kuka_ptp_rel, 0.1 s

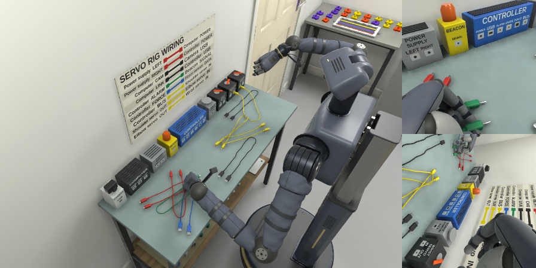R joints 104 86 -96 120 -70 46 105, 498 -300 272, 66 -3 -75, 2 100 -2, 9, tips 15 30 124, 15 64 126, 6 43 74, -10 40 66, -21 38 59. L joints -8 40 6 110 69 -64 5, 444 278 16, -9 -49 -87, -98 18 0, 3, tips 15 -33 125, 16 -58 127, 6 -44 74, -10 -40 66, -22 -39 60. Torso joints 704. Base. Camera -2 913 1172, 39 -56 -73, -82 -57 0

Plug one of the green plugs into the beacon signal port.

R: GRIP(9.3)
L: PTP_REL {A1 -0.11, A2 0.03, A3 0.08, A4 0.19, A5 -0.01, A6 -0.02, A7 0.10}
L: GRIP(0.0)
L: SET_thumb({thumb_x 0.5, thumb_y -5.6, thumb_z -2.9})
L: SET_index({index_x 0.6, index_y 4.8, index_z -2.8})
L: SET_middle({middle_x 0.0, middle_y 0.0, middle_z -1.0})
L: SET_ring({ring_x 0.0, ring_y 0.0, ring_z -1.0})
L: SET_little({little_x 0.0, little_y 0.0, little_z -1.0})
